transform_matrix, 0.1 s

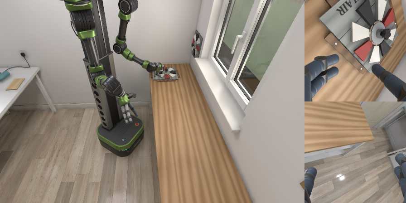R 549 -397 355, 66 -25 -71, 26 -80 53, 126, tips 0 -75 146, 12 74 147, -12 74 147. L 287 439 129, 2 56 -83, 17 81 56, 54, tips 0 36 145, 12 -35 147, -12 -35 147. Base. Camera 988 -907 1092, -38 63 -67, 85 53 1
right matrix: 0.701 0.264 0.663 0.549 0.539 -0.805 -0.249 -0.397 0.468 0.532 -0.706 0.355; gripper: 0.126; thumb: 0.000 -0.075 0.146; index: 0.012 0.074 0.147; middle: -0.012 0.074 0.147
left matrix: -0.985 0.170 0.020 0.287 0.152 0.814 0.561 0.439 0.079 0.556 -0.828 0.129; gripper: 0.054; thumb: 0.000 0.036 0.145; index: 0.012 -0.035 0.147; middle: -0.012 -0.035 0.147
base: 0.000 0.000 0.000

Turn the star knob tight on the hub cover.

right matrix: 0.701 0.264 0.663 0.548 0.539 -0.805 -0.249 -0.397 0.467 0.532 -0.706 0.355
left matrix: -0.893 0.141 0.427 0.293 0.342 0.830 0.441 0.381 -0.292 0.540 -0.789 0.147; thumb: 0.000 0.036 0.146
